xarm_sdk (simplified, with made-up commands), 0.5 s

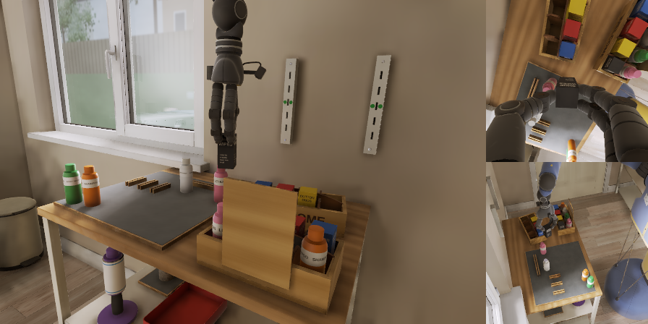R 720 -171 212, 1 0 -100, -93 -36 -1, 36, tips 0 -29 176, 15 28 178, -15 29 178. Base. Camera 177 -525 300, 85 48 -24, 50 -87 4
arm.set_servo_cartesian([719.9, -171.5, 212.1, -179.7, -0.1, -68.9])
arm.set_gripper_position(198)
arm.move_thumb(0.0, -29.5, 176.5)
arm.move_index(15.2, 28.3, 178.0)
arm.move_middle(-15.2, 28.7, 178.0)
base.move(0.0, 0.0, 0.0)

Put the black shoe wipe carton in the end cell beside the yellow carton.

arm.set_servo_cartesian([753.0, -286.5, 213.3, -179.8, -0.2, -74.0])
arm.set_gripper_position(114)
arm.move_thumb(0.0, -23.8, 175.2)
arm.move_index(15.2, 22.5, 176.4)
arm.move_middle(-15.2, 24.7, 176.5)
